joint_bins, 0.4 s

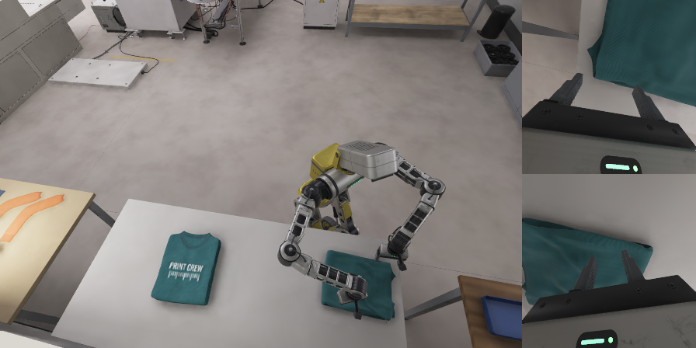R joints 95 61 -101 97 -92 83 57, 463 -334 83, 4 -4 -100, -37 -93 2, 44. L joints 96 4 -101 84 -88 78 35, 441 -53 88, 9 -2 -100, -70 -71 -5, 90. Torso joints 362. Base. Camera 493 -719 1391, -52 28 -81, 55 83 -6

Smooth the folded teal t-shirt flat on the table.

138 109 119 111 137 127 72 103 129 128 129 128 129 129 128 209 125 128 128 128
